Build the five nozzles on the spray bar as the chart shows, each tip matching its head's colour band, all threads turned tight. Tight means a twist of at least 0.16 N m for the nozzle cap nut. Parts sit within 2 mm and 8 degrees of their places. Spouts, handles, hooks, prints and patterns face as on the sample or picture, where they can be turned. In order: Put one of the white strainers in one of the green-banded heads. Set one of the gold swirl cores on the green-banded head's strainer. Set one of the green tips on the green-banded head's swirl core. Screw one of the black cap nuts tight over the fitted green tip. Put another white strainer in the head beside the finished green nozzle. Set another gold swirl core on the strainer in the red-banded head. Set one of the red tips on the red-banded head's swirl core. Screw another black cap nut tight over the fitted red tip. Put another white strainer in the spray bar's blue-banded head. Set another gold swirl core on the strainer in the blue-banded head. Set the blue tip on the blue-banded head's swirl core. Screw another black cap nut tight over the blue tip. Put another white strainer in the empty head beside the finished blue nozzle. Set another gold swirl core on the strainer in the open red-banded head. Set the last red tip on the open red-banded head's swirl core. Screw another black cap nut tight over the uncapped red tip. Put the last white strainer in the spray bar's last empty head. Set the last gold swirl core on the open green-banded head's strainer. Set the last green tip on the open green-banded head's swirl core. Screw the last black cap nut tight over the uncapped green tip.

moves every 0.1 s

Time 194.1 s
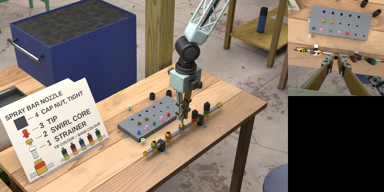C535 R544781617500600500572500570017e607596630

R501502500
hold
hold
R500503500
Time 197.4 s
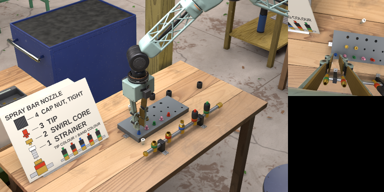C535 R495791614502600500572499570026e585631631

R497508500
hold
hold
hold
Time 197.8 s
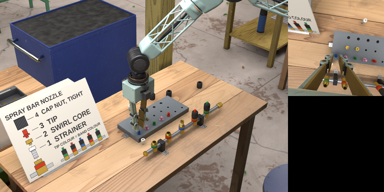C535 R495792614500600500572500570026e584633631

R500506500
R500512500
R500515500
R500512500
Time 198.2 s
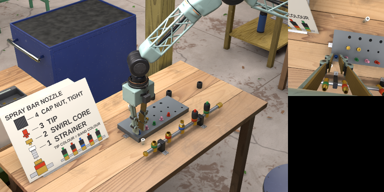C535 R495797614500600500572500570026e583635630

R500507500
R500505500
hold
R500501500
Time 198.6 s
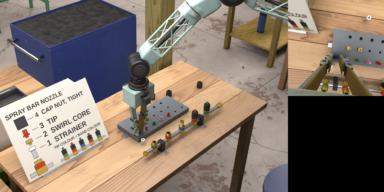C535 R495798614500600500572500570026e582637630

R500500500500500500482
hold
hold
hold
hold
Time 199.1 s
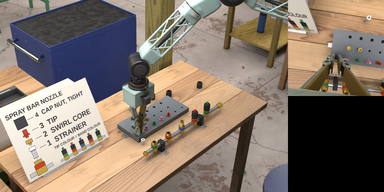C535 R495798614500600500572500570011e582637630

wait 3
R500494500
R501486500
R506475500
R513469500
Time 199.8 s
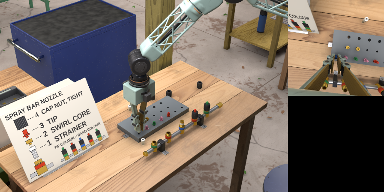C535 R496793614500600500572500570011e584632630

R525466501
R534469501
R541474502
R544478502
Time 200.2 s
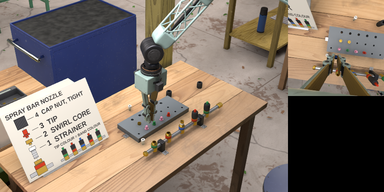C535 R509780615498600500572502570011e594613631

R546483502
R548487502
R549492502
R548496502
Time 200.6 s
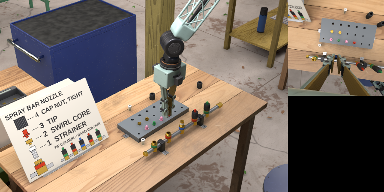C535 R529774616498600500572502570011e604598631

R541501502
R533507501
R520510501
R510511500
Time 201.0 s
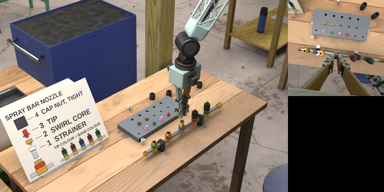C535 R543776617499600500572501570011e609593631

R503507500
hold
hold
hold
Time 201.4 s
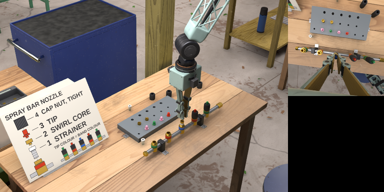C535 R544778617500600500572500570011e608595631

hold
R500503500
R500506500
R500507500
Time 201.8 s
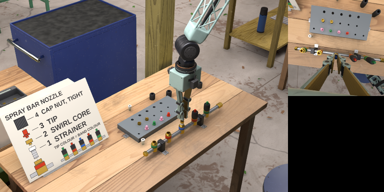C535 R544779617500600500572500570011e607596630

R500506500
R500505500
R500506500
hold
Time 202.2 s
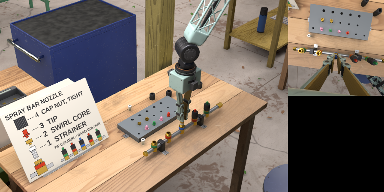C535 R544781617500600500572500570011e606597630

hold
hold
R500500500500500500515
hold
hold
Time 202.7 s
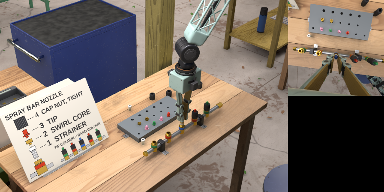C535 R544781617500600500572500570021e606597630

hold
hold
hold
R500492500
R501483502500499500500
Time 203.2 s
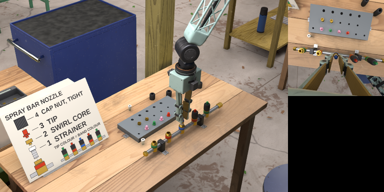C535 R544781617500600500572500570026e606596630

R504479511500494500500
R507482523500488500516
R511491536500482500500
R515498545500477500500
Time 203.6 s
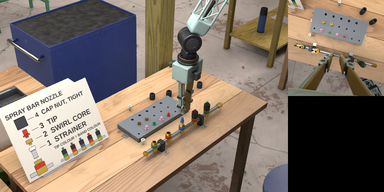C535 R547773626499600500559500581039e611590637

R516503548500475499500
R516505549501475499500
R516506548501475499500
R516506548501475499500
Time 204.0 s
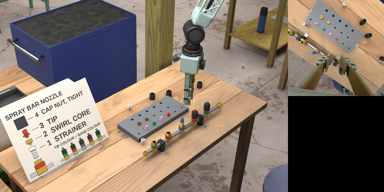C535 R554775646500600499525501597042e611588651

R515506548501475500500
R516507548501475500500
R516507548502476500500
R516508548502476499500
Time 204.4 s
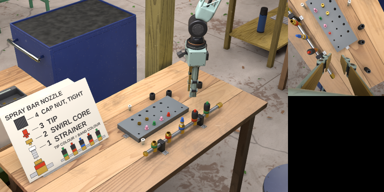C535 R560778667499600499489501599042e612587665

R516508547502475499500
R516509548502475499500
R516510547501475500500
R515510547501475500500
